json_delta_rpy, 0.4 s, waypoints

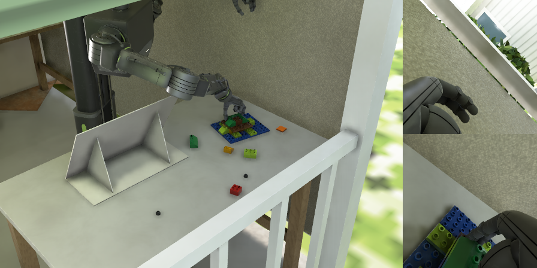R 476 85 52, 1 -1 -100, 70 71 0, 58, tips 12 6 105, 19 77 107, 6 76 105, -8 36 47, -18 35 43. L 468 340 414, 48 -13 -87, -83 23 -50, 37, tips 12 -15 104, 20 -65 105, 5 -64 105, -8 -34 55, -18 -32 50. Base. Camera 806 -1604 1077, -22 81 -55, 96 27 0

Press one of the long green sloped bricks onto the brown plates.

{"right": {"position": {"x": -0.8, "y": 0.5, "z": -2.9}, "rotation": {"roll": -2.2, "pitch": -2.1, "yaw": 0.0}, "grip": 0.54, "thumb": {"thumb_x": 2.1, "thumb_y": 30.7, "thumb_z": -5.7}, "index": {"index_x": -0.3, "index_y": -10.9, "index_z": 0.8}, "middle": {"middle_x": -0.6, "middle_y": -21.2, "middle_z": -4.0}, "ring": {"ring_x": -0.1, "ring_y": -0.8, "ring_z": 0.4}, "little": {"little_x": 0.5, "little_y": -0.7, "little_z": 0.7}}, "left": {"position": {"x": 0.2, "y": -0.4, "z": 0.0}, "rotation": {"roll": 0.3, "pitch": 0.4, "yaw": -0.5}, "grip": 0.47, "thumb": {"thumb_x": 0.1, "thumb_y": 0.1, "thumb_z": 0.0}, "index": {"index_x": 0.0, "index_y": 0.2, "index_z": 0.0}, "ring": {"ring_x": 0.0, "ring_y": 0.0, "ring_z": 0.1}, "little": {"little_x": 0.2, "little_y": 0.0, "little_z": 0.0}}, "base": {"forward": -0.1, "left": 0.1, "turn_left": 0.0}}
